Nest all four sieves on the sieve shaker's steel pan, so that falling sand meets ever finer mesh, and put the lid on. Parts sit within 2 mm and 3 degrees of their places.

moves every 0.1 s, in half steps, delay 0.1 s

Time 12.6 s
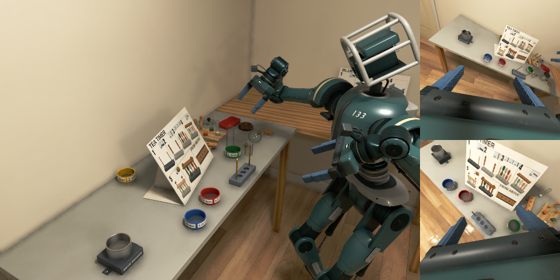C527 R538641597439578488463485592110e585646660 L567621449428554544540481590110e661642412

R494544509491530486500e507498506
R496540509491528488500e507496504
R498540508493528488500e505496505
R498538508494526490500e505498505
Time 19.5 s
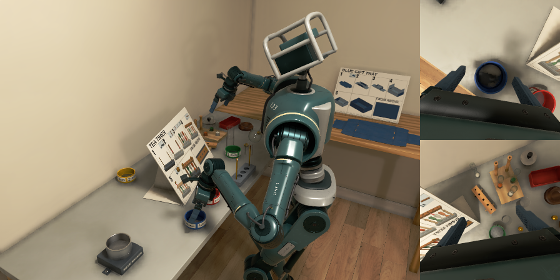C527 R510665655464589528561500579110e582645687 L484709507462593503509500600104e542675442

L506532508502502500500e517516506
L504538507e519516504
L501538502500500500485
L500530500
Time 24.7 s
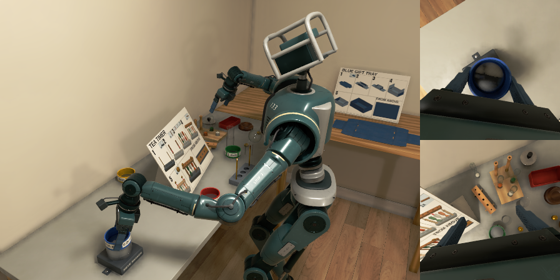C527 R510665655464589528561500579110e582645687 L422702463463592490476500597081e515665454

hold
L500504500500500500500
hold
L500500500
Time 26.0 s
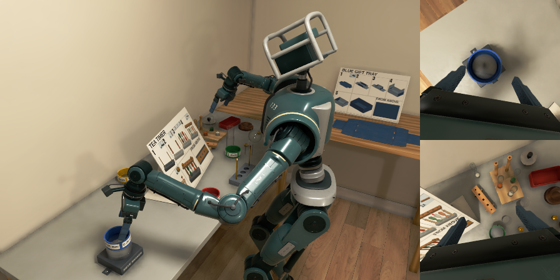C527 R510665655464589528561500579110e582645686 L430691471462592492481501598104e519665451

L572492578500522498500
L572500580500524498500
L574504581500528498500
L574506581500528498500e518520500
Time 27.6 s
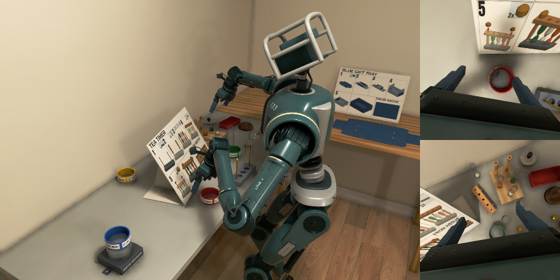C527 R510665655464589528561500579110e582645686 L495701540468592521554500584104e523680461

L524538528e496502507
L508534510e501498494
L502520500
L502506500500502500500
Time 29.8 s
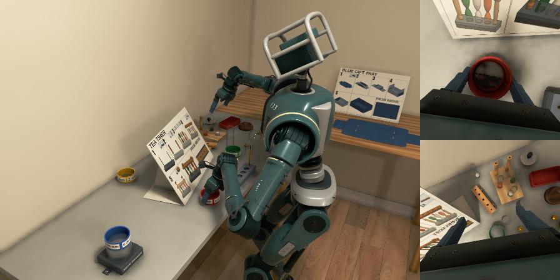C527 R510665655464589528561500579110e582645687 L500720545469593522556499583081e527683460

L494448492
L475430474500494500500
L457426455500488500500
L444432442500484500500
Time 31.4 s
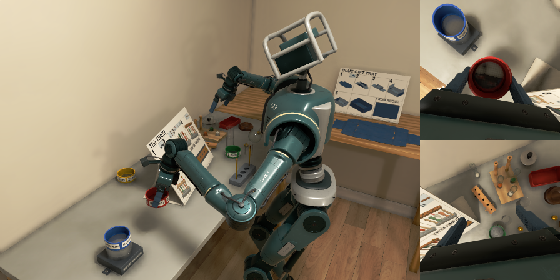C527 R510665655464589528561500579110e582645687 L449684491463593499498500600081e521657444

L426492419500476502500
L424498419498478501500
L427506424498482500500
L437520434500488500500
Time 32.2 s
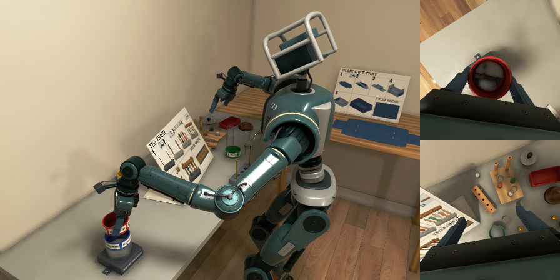C527 R510665655464589528561500579110e582645687 L423689463464593491476500597081e514655450

hold
hold
hold
L502508500
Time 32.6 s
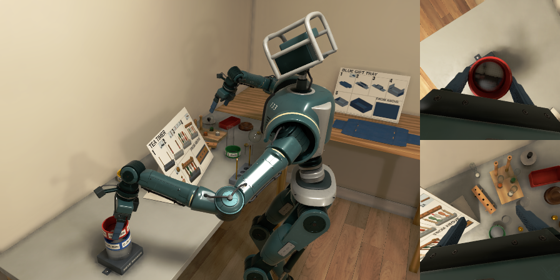C527 R510665655464589528561500579110e582645687 L423691463463592490476501597081e514656450

L502514500
L500516500500500502500
L500514500
L500512500
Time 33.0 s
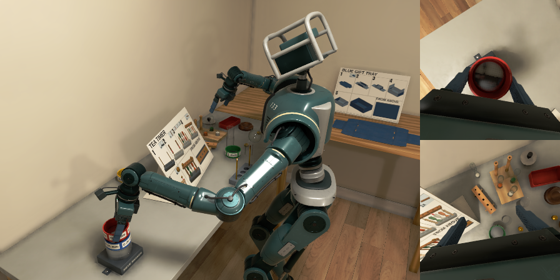C527 R510665655464589528561500579110e582645686 L423694463463592490476501597081e515657450

L500508500
L500506500
hold
hold
L500504500500500500523
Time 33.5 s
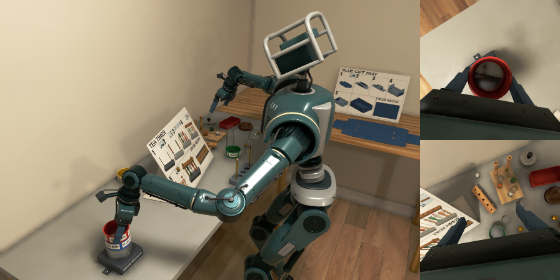C527 R510665655464589528561500579110e582645687 L423695463463592490476501597081e515657450

hold
hold
hold
hold
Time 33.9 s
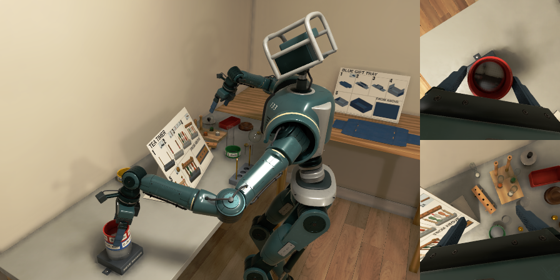C527 R510665655464589528561500579110e582645686 L423695463463592490476501597104e515657450

hold
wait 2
R494508519500500500460 L504474501
R484518542500500500460 L511448507
R475526564500498500460 L530440530
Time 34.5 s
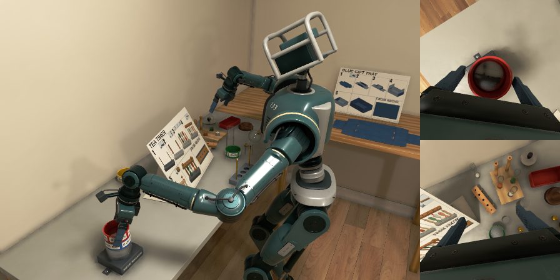C527 R509667658464589528561500579104e585644687 L423692463462592490476501597104e515656449

R465530580500498502460 L551448553500504500500
R464528586500498502460 L562464568500512498500
R463526588502496500500 L564476576502520499500
R463524590 L565484583502528500500
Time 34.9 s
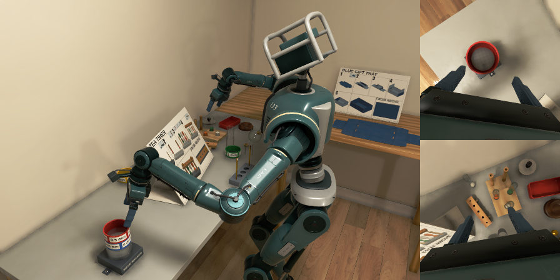C527 R501673675464589527560501580068e590643688 L435681475462592493482500598104e519655445

R466524593500498502500 L566488587502532500500
R470524594500496502500 L564492589502532499500
R474524597501496502500 L562496588502534499500
R476524593 L558498587502536499500
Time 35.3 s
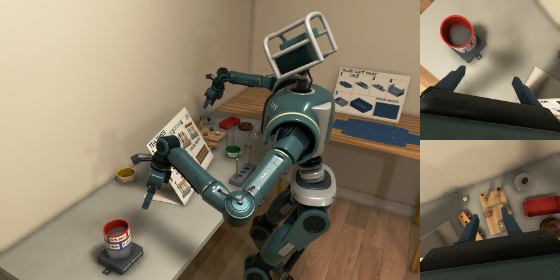C527 R494679696463589526558501582051e588644687 L450679494461592503506499600104e520656444

R480526594501498502500 L557500589502538500500
R486528595501496502500 L556500587502538500500e489524522
R493532595 L553502582502538499500e486522524
R499536594501498502500 L551502580502536499500
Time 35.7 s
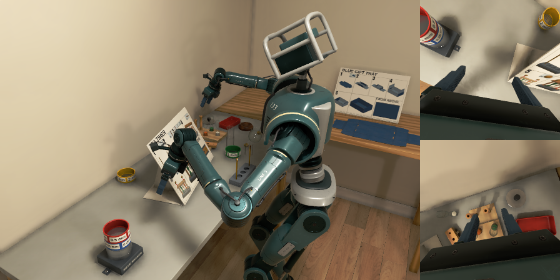C527 R490685717461589525556501583051e584647686 L462679513463592515534498594104e518660448

R506542590 L549502579502536500500
R514550581500498500500 L546502576502536500500
R521558570500498500500 L546504576502536500500
R519562550 L546504574502536500500
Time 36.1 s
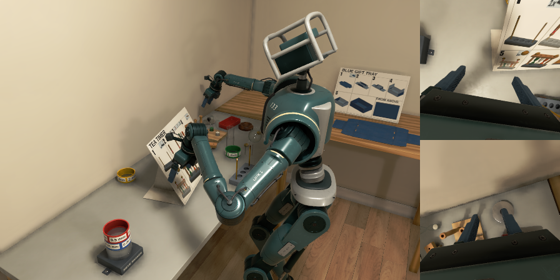C527 R492696736461589524555501584051e579650685 L474679531468591525558498581104e513663455

R518560529 L545504574502536500500
R511550513502500500500 L545506574502536500500
R505534505 L545506574502536500500
R500518500 L545506574502536500500
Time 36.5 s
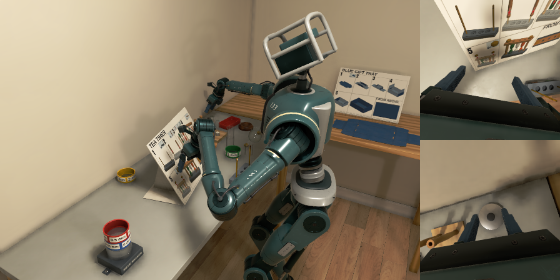C527 R496708742460588525554501584051e579653684 L484680547476591534579498562104e508666465

L545506574502536500500
L545508574502536500500
L545508574502536500500
L544510576502536500500
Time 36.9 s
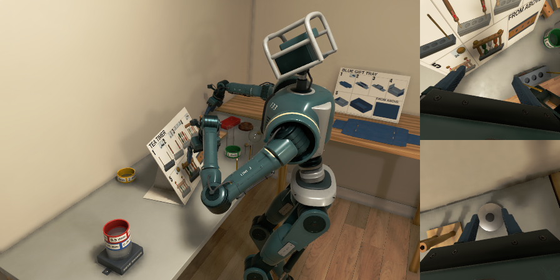C527 R496709742460588525554501584051e578654684 L494682564486590540593498538104e504669478

L542510575501536502500
L544510578501536502500e492510570
L545512580502536500500e496510573
L545514580502536500500e496506571
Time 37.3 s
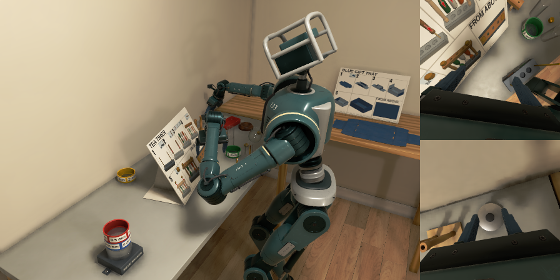C527 R496709742460588525555501584051e578653684 L504684581497590543599499510104e502670493

L545514582502536500500
L546516586502536500500
L545518588502536500500
L545520588502534500500
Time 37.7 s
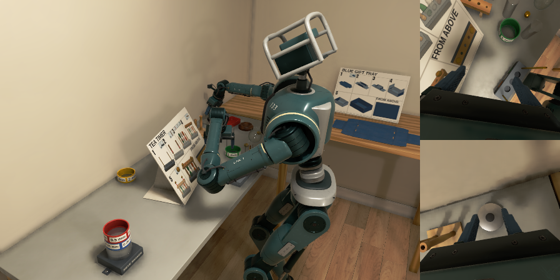C527 R496709742460588525555501584051e578654684 L514688600508590543598499482104e502670511

L545522590502532500500
L542526592502530500500
L539528591502528500500e531494581
L535534590502522500500e537496578
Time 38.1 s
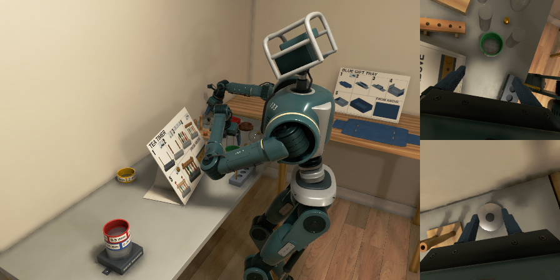C527 R496709742460588525555501584051e578654684 L524693620518590541591500459104e507668530

L532540585502514500500e541496573
L522546573502508500500
L514550557502502500500
L505546534e517498522
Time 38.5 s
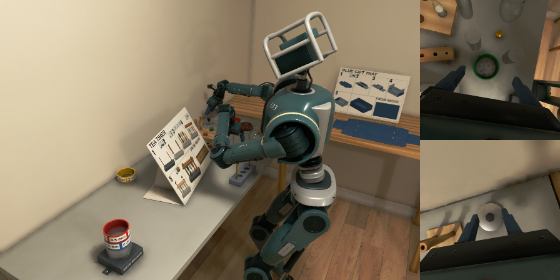C527 R496709742460588525555501584051e578654684 L530703638522589539586501449104e516667544

L499536514e501494506
R500500500 L495520503e495496497
L498508500
hold
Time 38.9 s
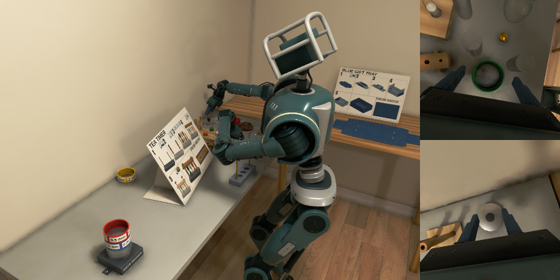C527 R496709742460588525554501584051e578654684 L530709641522589539587501450104e516666544

hold
L499514498
L499528496
L499540496
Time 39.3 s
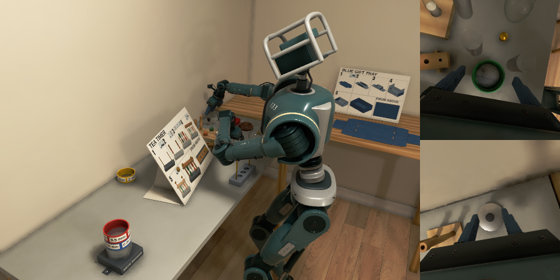C527 R496709742460588525554501584051e578654684 L530711640522589540587501450104e516667544

L499544498500500502485
L500536500
L500524500
L500512500e498498500
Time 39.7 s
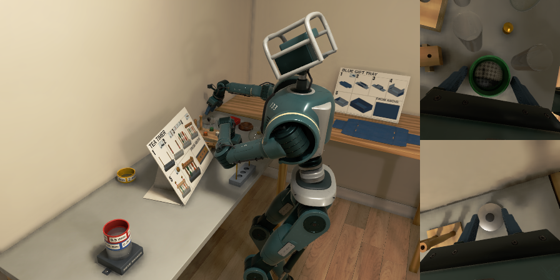C527 R496709742460588525555501584051e578654684 L530720640521590539587502450089e518670544

L500504500
hold
L500500500500500500481
hold
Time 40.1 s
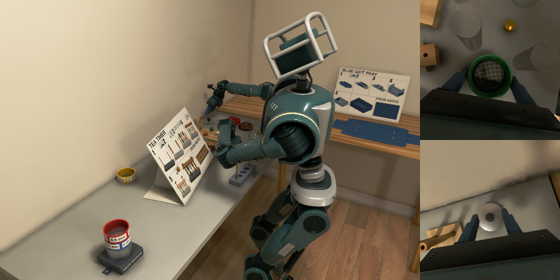C527 R496709742460588525554501584051e578654684 L530721640521589539587502450089e517669544

hold
hold
hold
hold
L499474496
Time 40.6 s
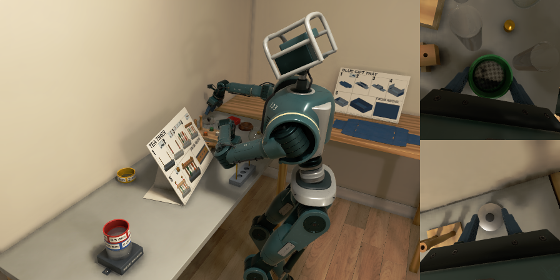C527 R496709742460588525554501584051e578654684 L530721640521589539587502450082e517669544

L497450485
L491438457500498500500
L483440432500496500500
L474444418500488498500
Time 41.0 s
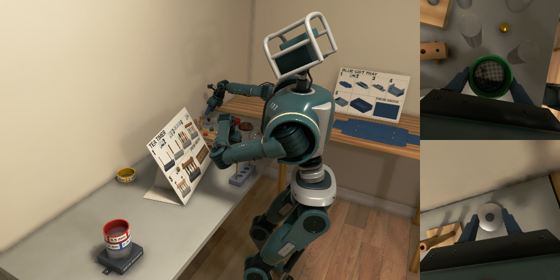C527 R496709742460588525554501584051e578654684 L528708631520589540587502452082e509667535

L468454415499480498500
L463460411499474498500
L461462411498470500500e475504412
L457466410500468500500
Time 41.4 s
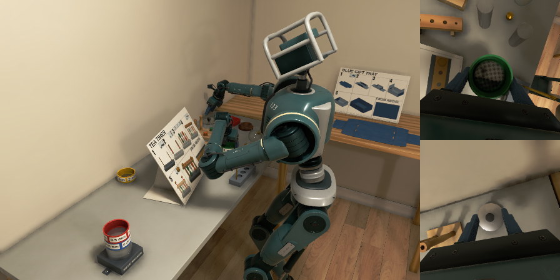C527 R496709742460588525554501584051e578654684 L520698612513589543595501469082e501667516

L457470412500466500500
L455472412498464500500
L454474414498464500500
L456476416500464498500
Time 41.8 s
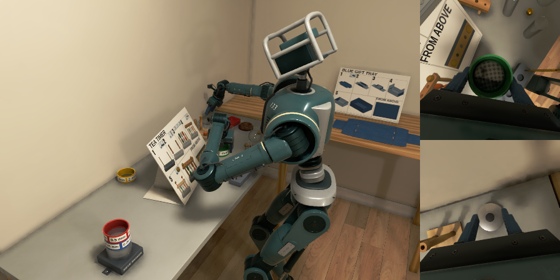C527 R496709742460588525554501584051e578654684 L511692592501589545600501495082e499666497

L457478420500464498500
L456480422498464500500
L456480424498464500500
L456482424500462500500
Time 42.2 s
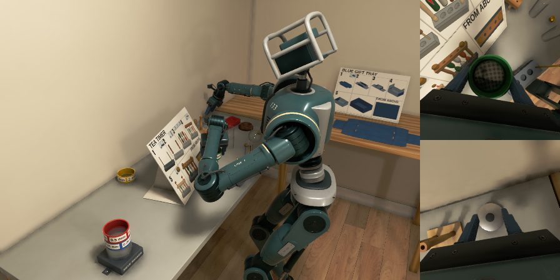C527 R496709742460588525554501584051e578654684 L501687575490589544597500523082e500663481

L456482424500462500500
L455482426498464500500
L457484427498466500500
L457486427500464500500
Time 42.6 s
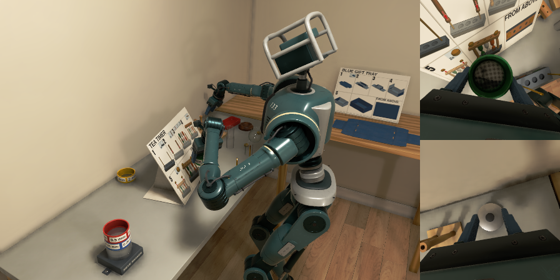C527 R496709742460588525554501584051e578654684 L491683558478589539587500549082e504660466

L457486429500464500500
L455486428500464500500
L454486426500464500500
L454486426500464500500
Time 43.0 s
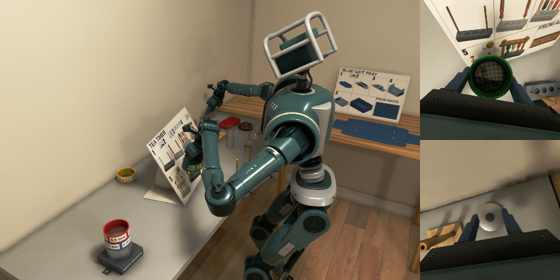C527 R496709742460588525554501584051e578654684 L481680542468589532570499571082e510656455

L455486426498464500500
L454488426498464500500
L454488426500464502500
L452490423500464502500
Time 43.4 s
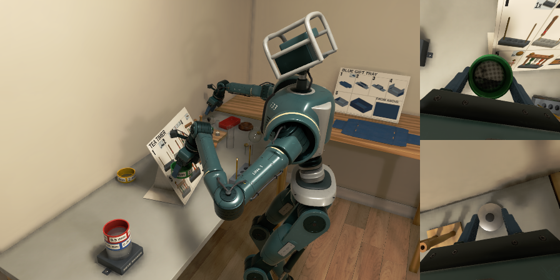C527 R496709742460588525554501584051e578654684 L470677525461589522548500588082e515652446

L452490423500464500500
L449490420500464500500
L448488416500464500500
L446490416500464500500
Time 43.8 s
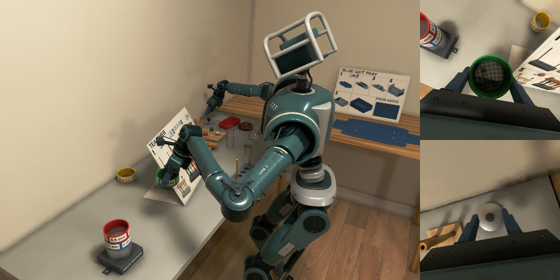C527 R496709742460588525554501584051e578654684 L459675507456589510522499598082e520648441

L442492415498464500500
L440494412498466501500
L440496412500466502500
L440498414500468500500
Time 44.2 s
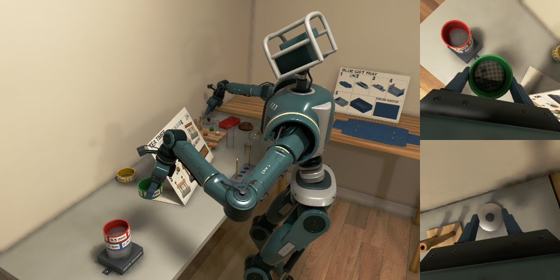C527 R496709742460588525554501584051e578654684 L445674488455589498495500600082e521646439

L435502415500472500500
L434508419500478502500
L434514421500484502500
L443524437498492501500
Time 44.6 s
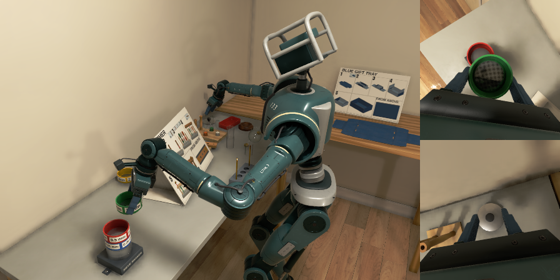C527 R496709742460588525554501584051e578654684 L430675469456589490477499597082e518646442

L453534456
L469536476
L486536491
L496522499
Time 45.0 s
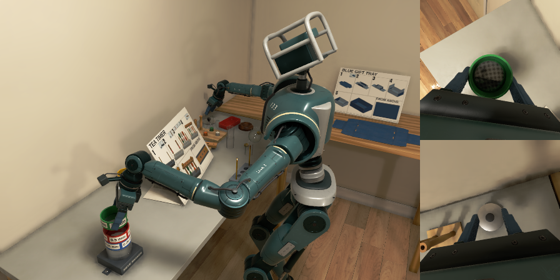C527 R496709742460588525554501584051e578654684 L423683462456589489476500597082e516648444

hold
hold
L500500502
L500502502
L501508502
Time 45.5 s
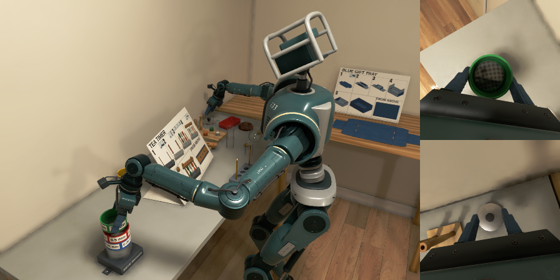C527 R496709742460588525554501584051e578654684 L423684463456589489476500597082e516649444

L505514503
L504516501
L500514500
L500512500
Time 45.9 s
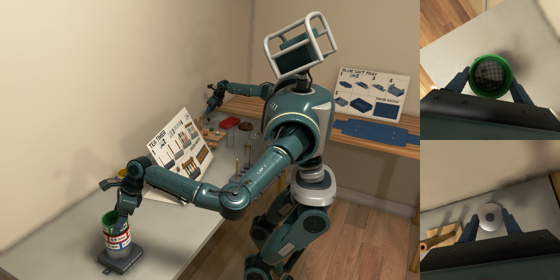C527 R496709742460588525554501584051e578654684 L424687463456589489476500597082e517650444

L500508500
L500504500
hold
hold
L500504500500500500522
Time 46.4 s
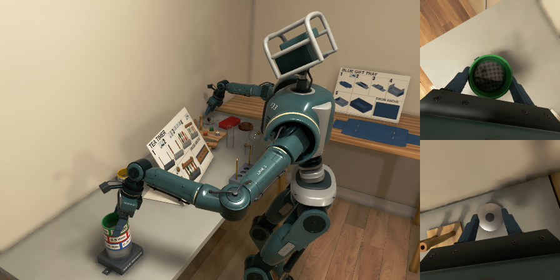C527 R496709742460588525554501584051e578654684 L423688463456589489476500597082e517650444

hold
hold
hold
L500498500
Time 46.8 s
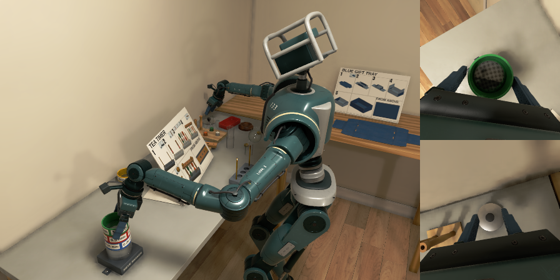C527 R496709742460588525554501584051e578654684 L424688463456589489476500597104e517650444

hold
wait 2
R499512496
R500526490
R500536492500498500500
